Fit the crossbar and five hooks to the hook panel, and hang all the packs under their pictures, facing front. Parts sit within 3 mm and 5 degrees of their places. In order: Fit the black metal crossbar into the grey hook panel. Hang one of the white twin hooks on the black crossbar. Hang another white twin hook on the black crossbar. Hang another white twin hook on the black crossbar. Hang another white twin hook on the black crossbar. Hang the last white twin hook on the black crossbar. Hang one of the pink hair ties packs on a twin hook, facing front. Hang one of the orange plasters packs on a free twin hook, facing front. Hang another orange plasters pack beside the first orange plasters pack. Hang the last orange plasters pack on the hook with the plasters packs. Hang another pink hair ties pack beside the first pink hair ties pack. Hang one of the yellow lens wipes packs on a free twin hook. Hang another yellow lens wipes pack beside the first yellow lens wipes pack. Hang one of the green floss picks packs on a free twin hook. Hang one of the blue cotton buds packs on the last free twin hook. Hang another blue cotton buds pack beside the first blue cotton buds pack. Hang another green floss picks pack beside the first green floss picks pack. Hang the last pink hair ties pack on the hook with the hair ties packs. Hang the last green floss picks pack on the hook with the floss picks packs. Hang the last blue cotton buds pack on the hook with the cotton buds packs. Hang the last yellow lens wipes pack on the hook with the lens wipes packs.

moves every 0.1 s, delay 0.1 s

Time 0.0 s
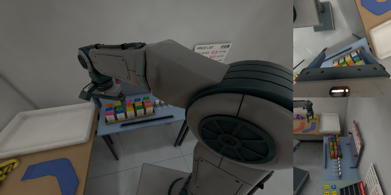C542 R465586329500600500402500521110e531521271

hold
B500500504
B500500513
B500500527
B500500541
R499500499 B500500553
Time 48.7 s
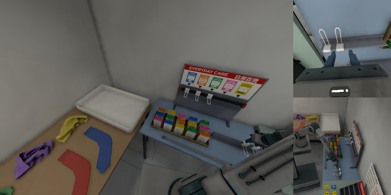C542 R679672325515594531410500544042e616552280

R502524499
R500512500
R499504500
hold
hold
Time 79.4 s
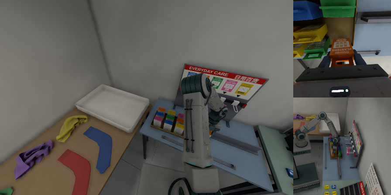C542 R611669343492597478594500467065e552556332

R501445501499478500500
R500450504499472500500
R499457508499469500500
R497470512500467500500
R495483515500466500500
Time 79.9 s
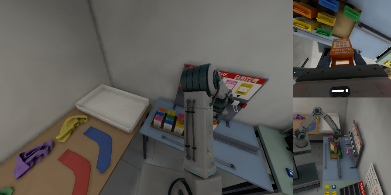C542 R611645346504597476599500516065e546542319

R494494518500466500500
R494499519499466500500
R493502520500466501500
R493503520500466501500
R493503519500466500500
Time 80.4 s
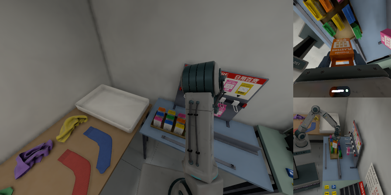C542 R607644356517597483570501571065e544539316

R493502519501466500500
R493502519501467500500
R494502518500467500500
R494502518500466500500
R493502518500466501500
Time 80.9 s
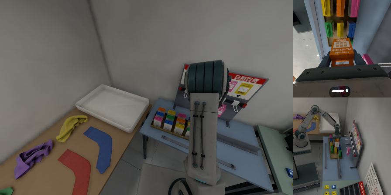C542 R604645365524597496516500599065e546536312

R493502517500466501500
R493502517500466500500
R493502516500466500500
R492502516500466500500
R492502517500466500500
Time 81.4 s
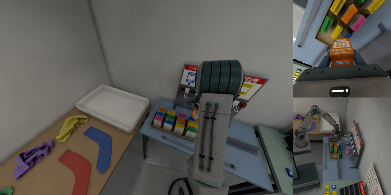C542 R601646373522597509461501592065e551535310

R493502517500466501500
R495502520500467501500
R499502524501470501500
R505501530501477500500
R511501532500484500500
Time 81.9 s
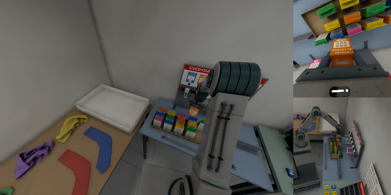C542 R598647385513597520417500556065e561536310

R512501528500490500500
R510501521500494500500
R505500511
hold
hold
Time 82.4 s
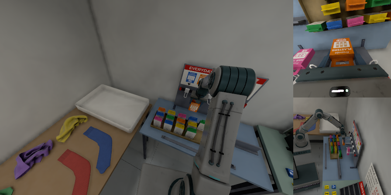C542 R603648395510597521410500544065e567542316

R500499499
hold
hold
R502503502
R504506505
R505506510
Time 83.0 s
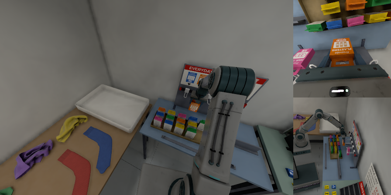C542 R604649396510597521410500544065e568543317

R506503514
R508501518
R510502520
R511502522
R510502521
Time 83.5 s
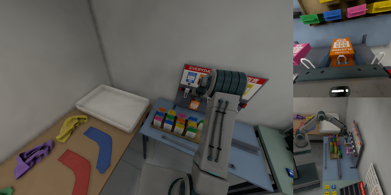C542 R607650404510597520410500544065e570548322

R509503520
R508504518
R507504514
R505503510
R502502505
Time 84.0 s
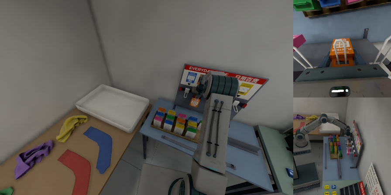C542 R612652413510597521410500544065e573557328

hold
hold
R500500499500499500500
hold
hold
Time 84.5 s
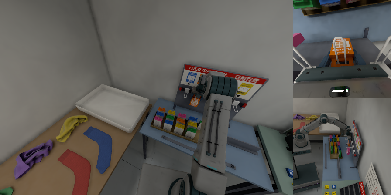C542 R612652414510597521410500544065e574558329

R500500500500500500515
hold
hold
hold
hold
hold
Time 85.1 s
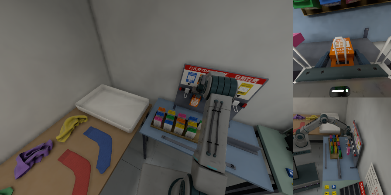C542 R612652414510597521410500544080e574558329

R498490495
R496480490
R492469483
R488467477
R483473466
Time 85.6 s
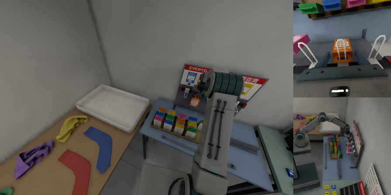C542 R609641408510597521410500544080e570549322

R479485457499500500494
R474497452498500501500
R470507454495500503500
R465518462490500505500
R462526471485500507500
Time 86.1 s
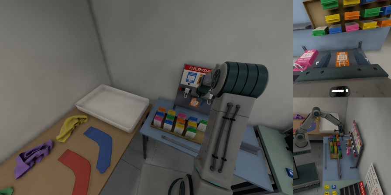C542 R595641386507599515410500544074e563535309

R460532478482500508500
R462534481483500508500
R470538486487500507500
R480541490491500505500
R490535495495500503500
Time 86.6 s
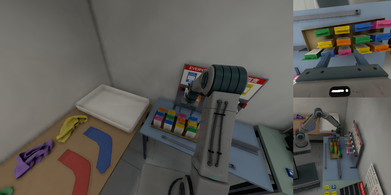C542 R579657377495599491410500544074e562541317

R496524498
R499512500
R500504500
hold
hold
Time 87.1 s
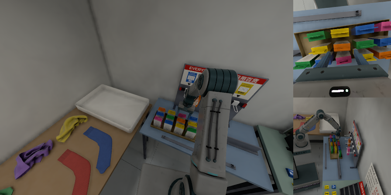C542 R577666376494599488410499544074e563547323

R500508499
R499516498
R499522497499500500500
R499522498
R499522498
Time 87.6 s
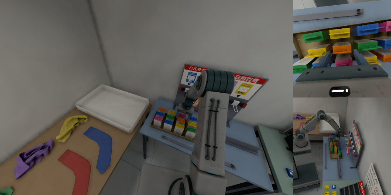C542 R576674375494599487410500544074e563551327

R499520498
R499518498
R500514499
R500508499
hold
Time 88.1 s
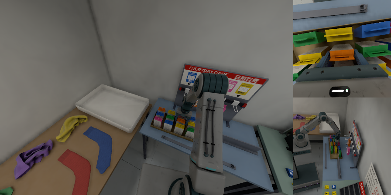C542 R576683375494599487410500544074e564556330

hold
R500500500500500499489
hold
R500500500500500500500
hold
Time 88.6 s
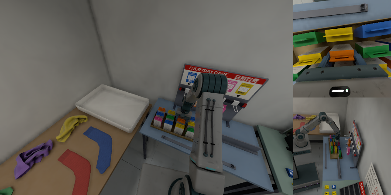C542 R576682375494599487410500544065e564556330

R500500500500500500496
hold
hold
R500490500
R500478500500499500500
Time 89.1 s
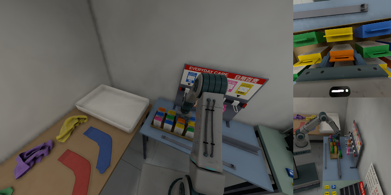C542 R576682375494599487410500544065e564556330

R500462500500494500500
R500453499500488500500
R501446500500481500500
R502445500500476500500
R504451501500471500500
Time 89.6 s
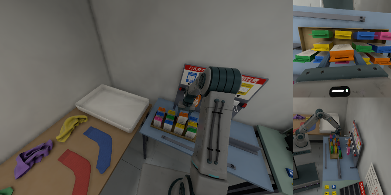C542 R576660375497599487403500524065e562545321

R506461501499468500500
R507475502499467501500
R509486502500466501500
R510496502500466500500
R510500502500466500500
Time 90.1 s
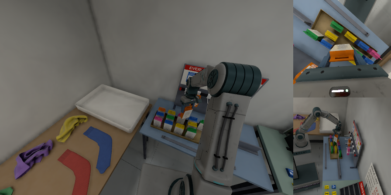C542 R580645375504599487406500466065e563538312

R510503502500466500500
R511503502501466500500
R510502502501466500500
R510502502500466500500
R509502502500466500500
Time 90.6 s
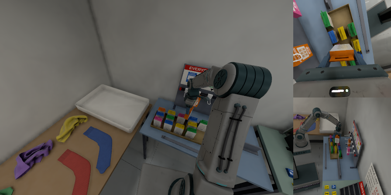C542 R585646376511599492443500418065e567537310

R509503502500466500500
R509502503501466500500
R508502503500466500500
R508502502500466500500
R507502502500466500500
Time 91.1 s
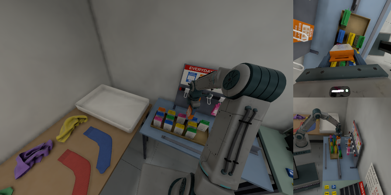C542 R590647378514599500502500400065e573537308

R507501502500466501500
R507501503500466501500
R508502502501466500500
R507502503501466500500
R509501507500467500500
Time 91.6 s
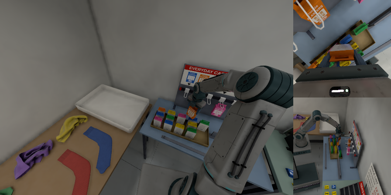C542 R594648379511599508560500420065e580538304

R511502513500470500500
R514502522500476500500
R515501528500483500500
R513501527500490500500
R509501521501494500500
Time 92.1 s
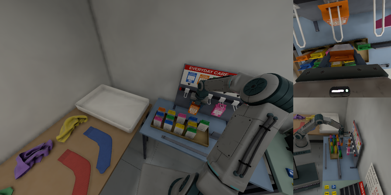C542 R600649389506599511588500453065e591545306

R505500512501497500500
hold
hold
hold
R502500504
R504500508
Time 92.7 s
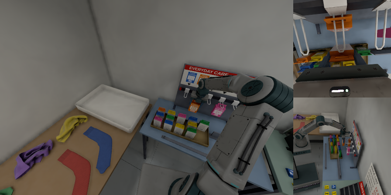C542 R602649393506599512590500456065e593549309

R506500512
R507501514
R508503516
R508503518
R507504515
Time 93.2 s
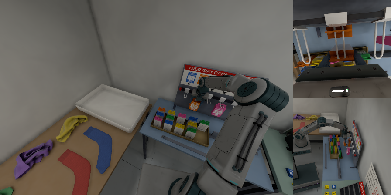C542 R606650400506599512590500456065e595555315

R505504511
hold
R500501502
R500500500
hold
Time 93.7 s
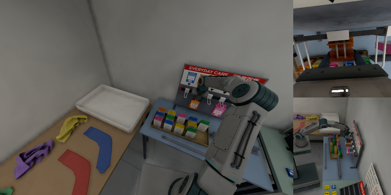C542 R607651404506599512590500456065e595558317

R500500500500500500515
hold
hold
hold
hold
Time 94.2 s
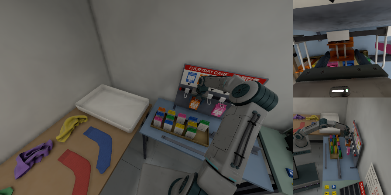C542 R607651404506599512590500456080e595558317

hold
R498491495
R496481490
R493469484
R489466478
R483474468499500500500
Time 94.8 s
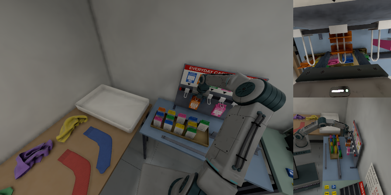C542 R606644400506599512590500456080e594552313

R475486463498499501500
R463500477496499502500
R453511497493498503500
R448517513491497504500
R448518517491497504500
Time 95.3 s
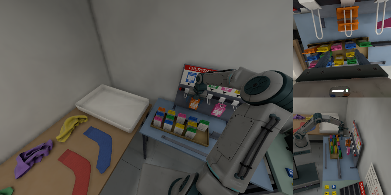C542 R590639389504600507591500458080e587542306

R449517517491498503500
R448517518491498503500
R448517519491497504500
R449517518491497504500
R450517517492498504500
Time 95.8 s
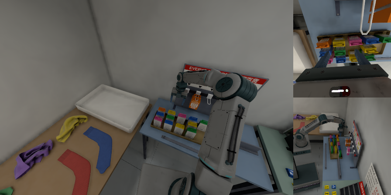C542 R560649399496599489593499463080e577559328

R451519517492498504500
R461526514494498503500
R473533509496498502500
R486531504498499501500
R495523502
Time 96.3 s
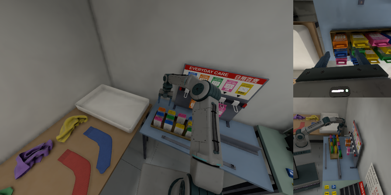C542 R540662406492597477594500466080e568575341

R499512501
hold
hold
hold
hold
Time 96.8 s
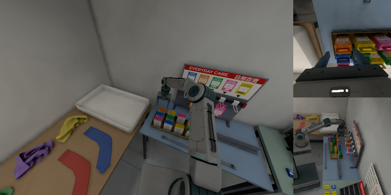C542 R540666407492597477594500466080e568577342

hold
R501507497500501500500
R501515495
R501521494499502500500
R500522495
R499522496
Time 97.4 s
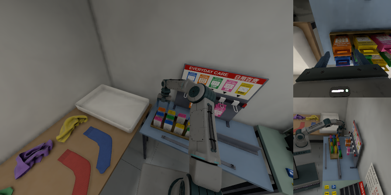C542 R540672405491597477593500464080e569578342

R499520497
R499517497
R499515497
hold
R500503500
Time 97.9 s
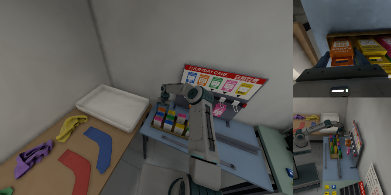C542 R539682403491597477593500464080e569583344

hold
R500500500501500500483
hold
R500499500500500500500
hold
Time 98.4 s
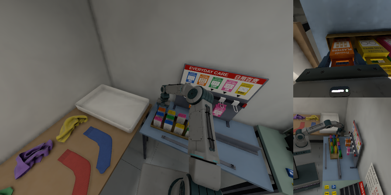C542 R539682403491597478593500464065e569583344

R500500500500500500496
hold
hold
hold
R500490500
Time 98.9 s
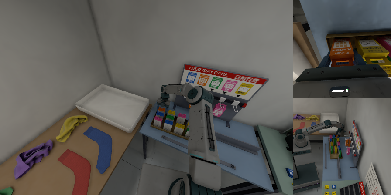C542 R539682403491597477593500464065e569583344

R500478500500501500500
R500464500500505500500
R500455500500511500500
R500448501499516500500
R500447501499521500500
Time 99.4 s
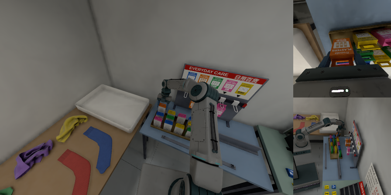C542 R539666403489597479589500454065e569575340

R503450499500526500500
R508455497500530500500
R515467495500532500500
R519481493499532500500
R523493491499533500500
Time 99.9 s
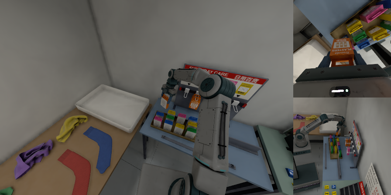C542 R543644402480597487555500416065e571558330

R525498490500533500500
R527501490500533500500
R527502490500532500500
R527503490500532500500
R527502490500533499500
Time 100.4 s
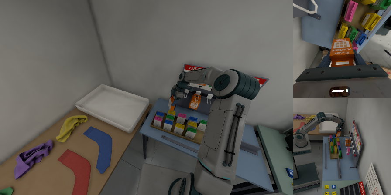C542 R557644397476597500498500400065e576548320

R526501491499533499500
R525501491499532500500
R525502491500532500500
R525502491500533499500
R524502491500533499500
